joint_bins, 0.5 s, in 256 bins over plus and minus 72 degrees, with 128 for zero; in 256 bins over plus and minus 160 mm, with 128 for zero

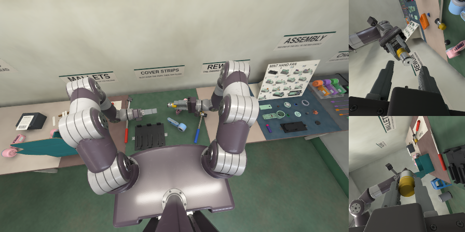R joints 17 49 31 98 -94 -80 103, 424 -70 256, 23 96 -18, -23 -13 -96, 28. L joints 17 47 40 90 -101 -82 -119, 400 66 253, 12 -98 -14, 51 18 -84, 46. Torso joints 849. Base. Camera 7 -7 906, 47 -6 -88, -12 -99 0

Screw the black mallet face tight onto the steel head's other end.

126 106 145 130 158 156 26 0 123 121 122 146 149 151 200 125 128 128 128 128
